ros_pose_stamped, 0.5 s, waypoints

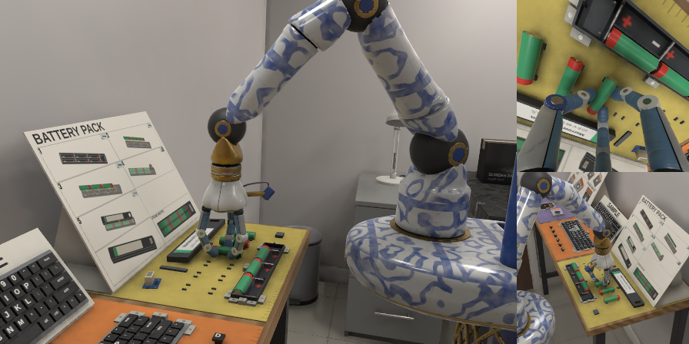R 474 119 16, 0 0 -100, 5 100 0, 26, tips 0 -21 147, 18 11 147, -18 11 147. Camera 256 968 378, 17 -96 -22, -98 -18 3
pose: {position: {x: 0.4737, y: 0.1189, z: 0.0159}, orientation: {x: 0.027, y: 1.000, z: -0.001, w: 0.001}}
gripper: {position: 0.0258}
thumb: {thumb_x: 0.0000, thumb_y: -0.0209, thumb_z: 0.1471}
index: {index_x: 0.0179, index_y: 0.0110, index_z: 0.1470}
middle: {middle_x: -0.0178, middle_y: 0.0106, middle_z: 0.1471}

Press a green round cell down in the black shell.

pose: {position: {x: 0.4734, y: 0.1187, z: 0.0171}, orientation: {x: 0.032, y: 0.999, z: -0.001, w: 0.001}}
gripper: {position: 0.0059}
thumb: {thumb_x: 0.0000, thumb_y: -0.0149, thumb_z: 0.1442}
index: {index_x: 0.0121, index_y: 0.0063, index_z: 0.1447}
middle: {middle_x: -0.0120, middle_y: 0.0060, middle_z: 0.1448}
